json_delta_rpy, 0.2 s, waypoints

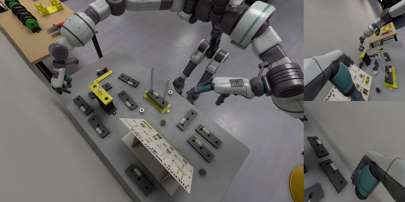R 984 -424 111, 0 0 -100, 91 41 0, 0, tips 30 55 100, 26 59 154, 8 54 93. L 598 263 385, 18 -24 -95, -59 75 -30, 119, tips 21 14 152, 30 -130 154, 6 -130 154. Base. Camera 983 302 881, -38 -33 -87, -70 72 3

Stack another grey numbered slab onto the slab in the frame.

{"right": {"position": {"x": 2.4, "y": -2.3, "z": -20.0}, "rotation": {"roll": -0.4, "pitch": -0.3, "yaw": -4.0}, "thumb": {"thumb_x": 0.0, "thumb_y": 0.0, "thumb_z": 0.3}, "index": {"index_x": 0.0, "index_y": -0.4, "index_z": 0.2}, "middle": {"middle_x": 0.0, "middle_y": 0.0, "middle_z": -0.1}}, "left": {"position": {"x": -0.2, "y": 0.2, "z": 0.0}}, "base": {"forward": 0.0, "left": -0.1, "turn_left": 0.0}}
